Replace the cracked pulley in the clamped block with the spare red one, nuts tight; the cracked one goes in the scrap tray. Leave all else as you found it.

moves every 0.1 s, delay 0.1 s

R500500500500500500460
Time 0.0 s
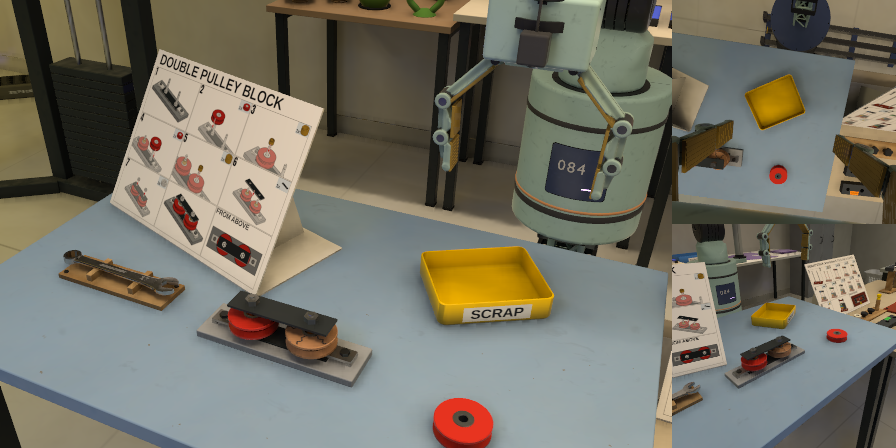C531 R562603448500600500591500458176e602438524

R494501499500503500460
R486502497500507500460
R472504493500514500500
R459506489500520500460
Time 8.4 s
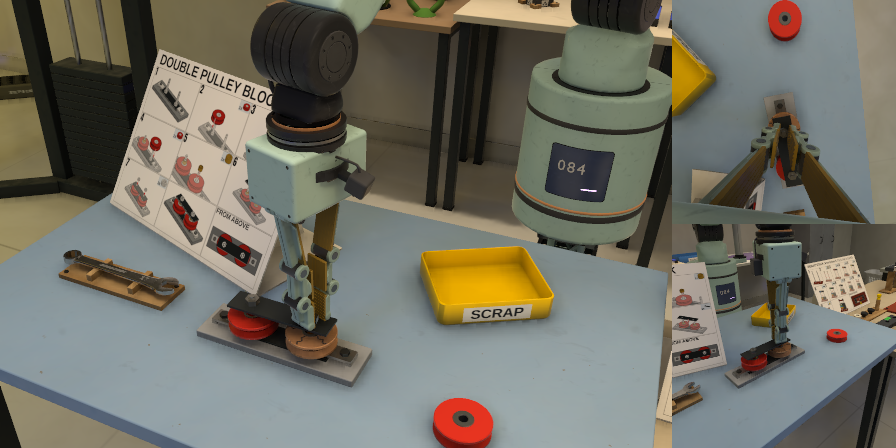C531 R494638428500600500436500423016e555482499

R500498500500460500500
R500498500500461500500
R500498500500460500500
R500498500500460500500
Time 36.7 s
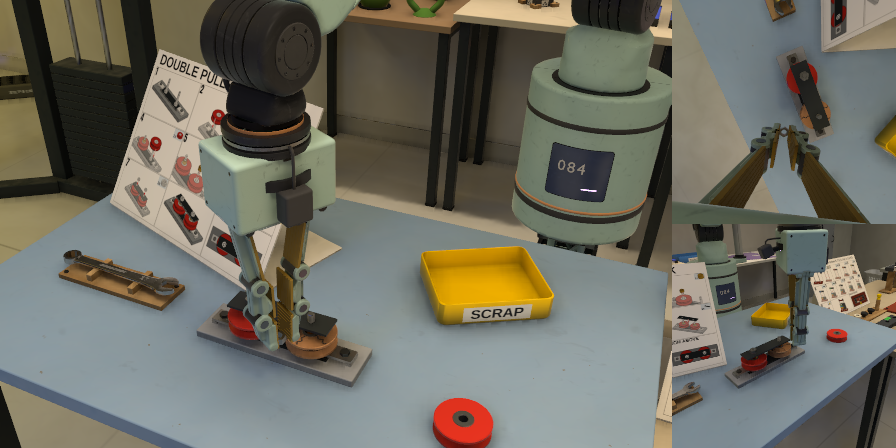C531 R484632409500600501586499551016e552494491

R497514493499539500500
R498516496499539501500
R498518497500539501500
R499519499500538501500
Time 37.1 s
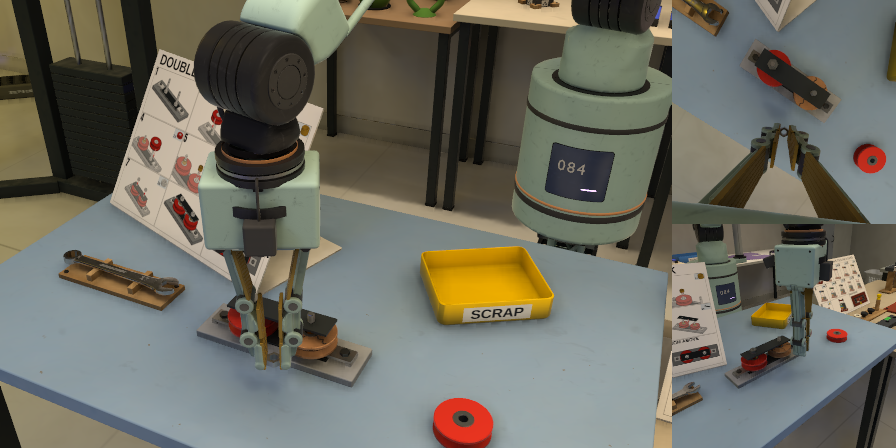C531 R483639407500600500600500494016e550500488

R500521499500538500500
R501521500499538500500
R500519500499532500500
R500517500499523501500
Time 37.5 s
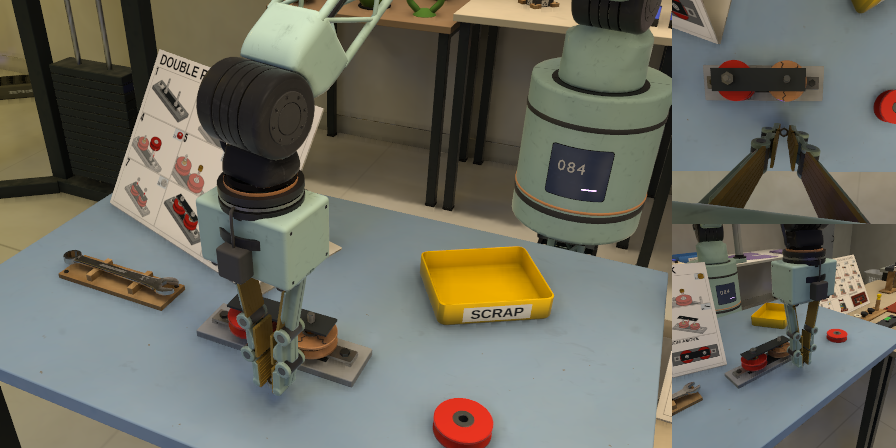C531 R483648407500600500581500441016e548505486

R500514500500512500500
R500512500500503500512
R500507500
hold
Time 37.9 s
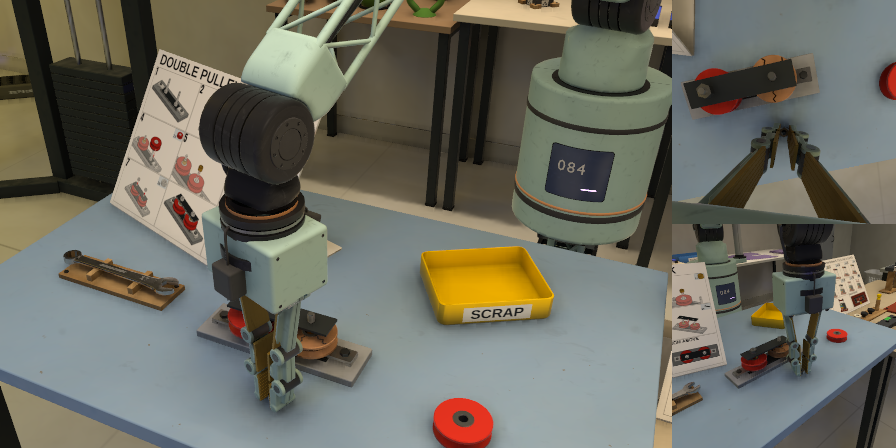C531 R483653406500600500571500429016e547508485

hold
hold
hold
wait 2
R500493500
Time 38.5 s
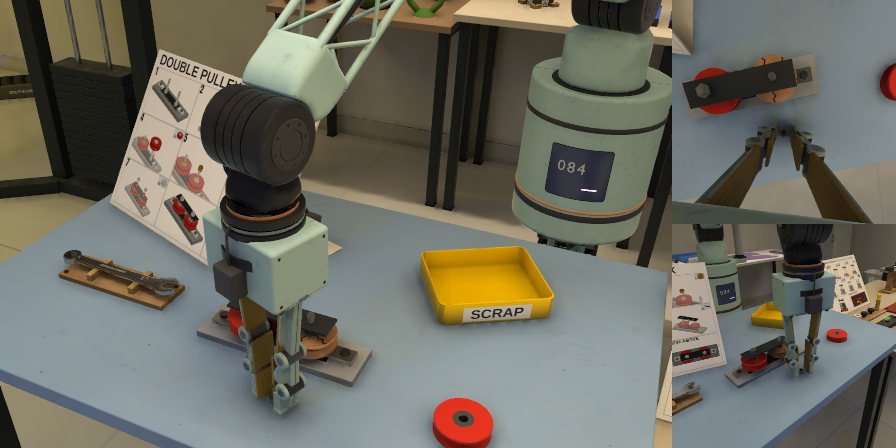C531 R483653406500600500571500430028e547508485

R500486500500502500500
R500481500500511500500
R500482500500522500500
R500481500500530500500
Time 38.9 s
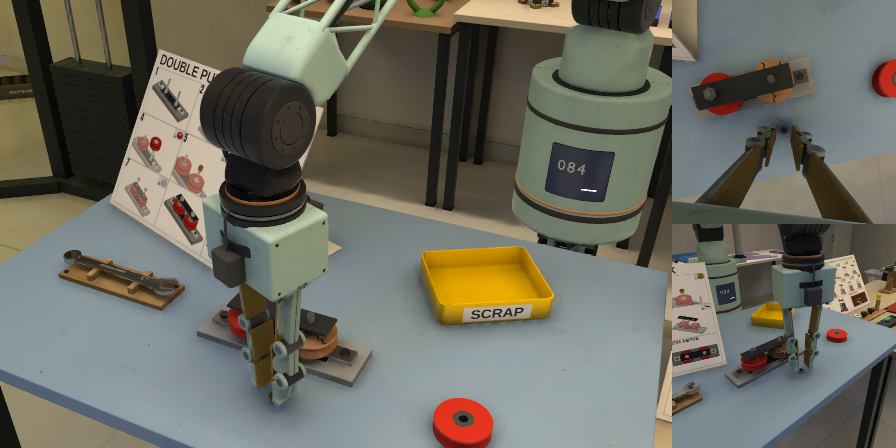C531 R483647406500600500563500422028e549504486

R500477500500535500500
R499477501501537500500
R499480503501537499500
R499483505500536499500
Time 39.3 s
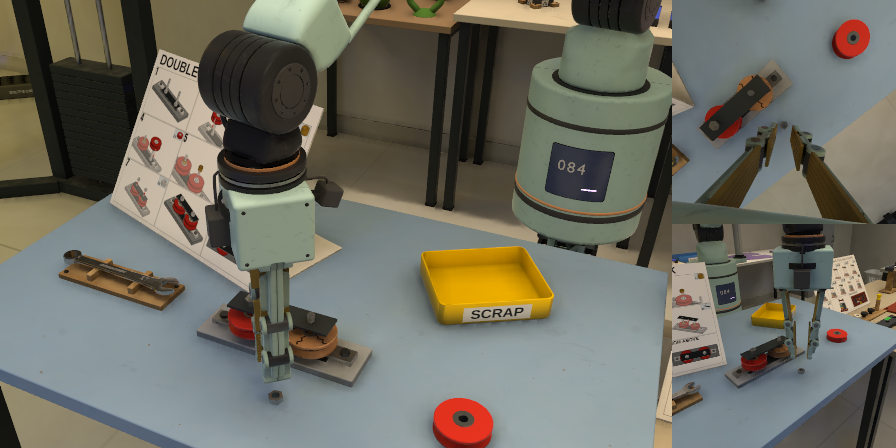C531 R483639407499600500522500402028e550500488

R498484508500536500503
R496487510500537500503
R495491513500537499500
R494493517500537499500
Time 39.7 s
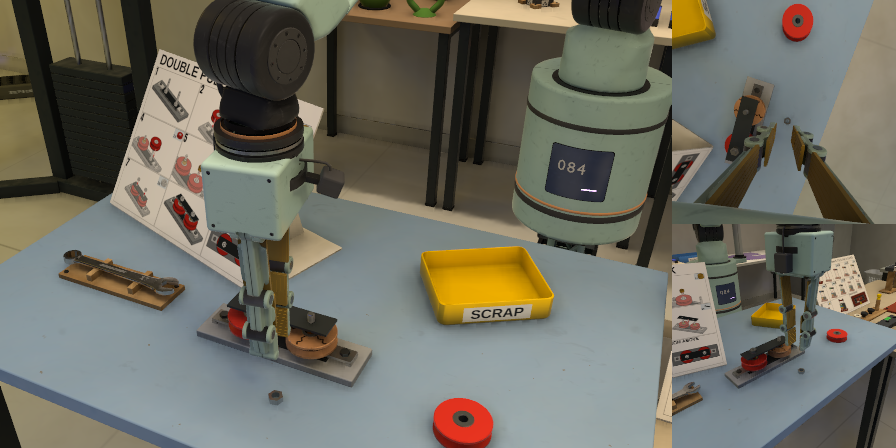C531 R482632410500600500467499406031e551495491

R494495519501537500500
R494499521501537500500
R494500522500536500500
R493499523500536500500
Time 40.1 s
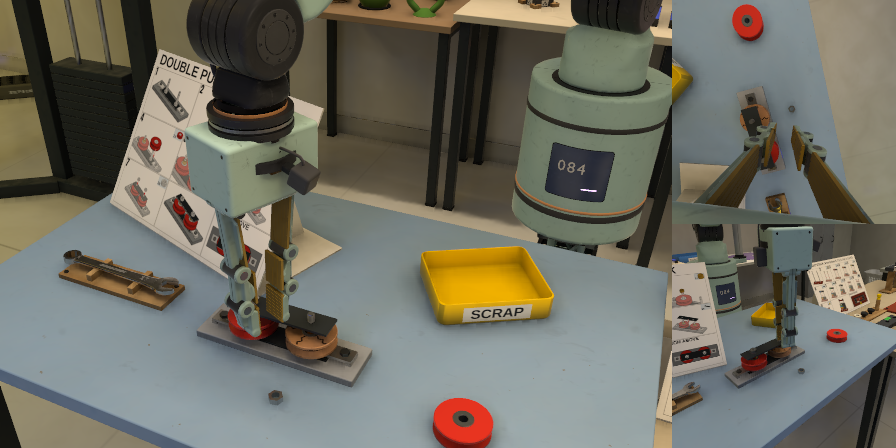C531 R479631418500600500421500438031e549491496

R493499523501537499500
R493501522501537499500
R493500523501537500500
R493499523500537500500
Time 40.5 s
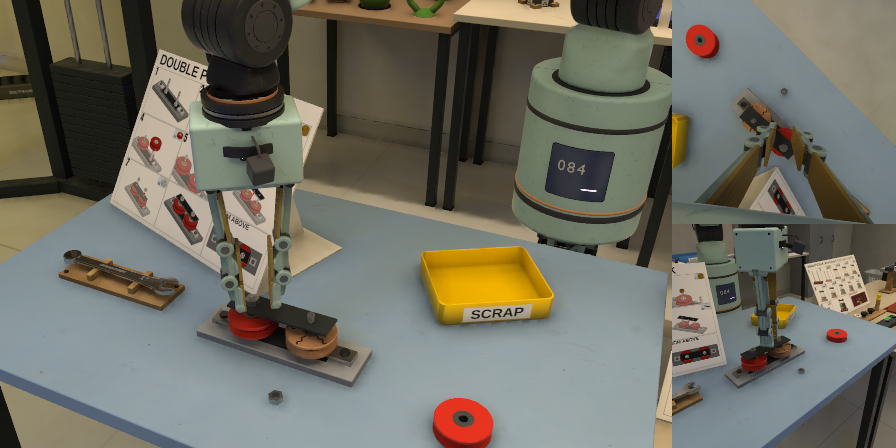C531 R476631428500600500401500489031e547487501

R494501521500534500500
R495506515501525500500
R497509509501515500500
R499506504501506500500
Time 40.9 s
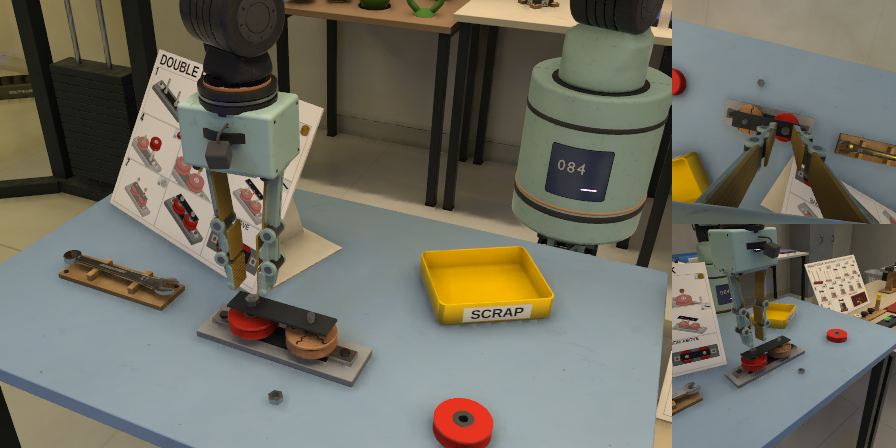C531 R474631436500600499407500537031e546484506

hold
hold
hold
R500506500500501500500
